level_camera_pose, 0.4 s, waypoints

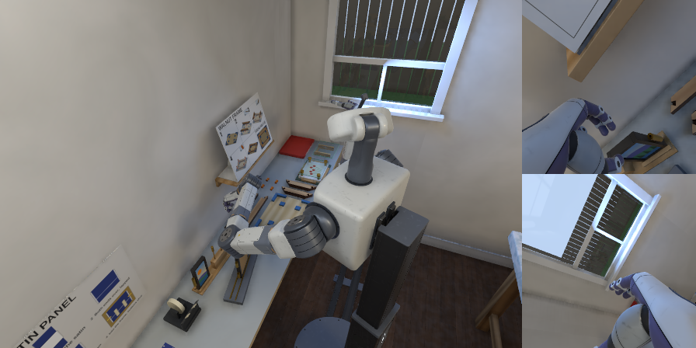R 350 608 1327, -53 -5 85, 80 31 52, 96, tips 15 -12 123, 21 106 124, 4 106 125, -13 107 122, -28 104 102. L -198 1026 1053, -10 98 -18, 88 0 -47, 36, tips 15 -22 124, 24 -72 125, 7 -72 125, -10 -40 66, -21 -39 59. Base. Camera 1245, -4 61 79, 100 6 0
R587652582447495585580531552096t500500500i500500500m500500500r500500500l500500500 L450757513490598482588500453036t500500500i500500500m500500500r500500500l500500500 B500500500

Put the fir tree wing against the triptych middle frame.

L445772510490598482588500453029t500493500i500505500m500505500r500500499
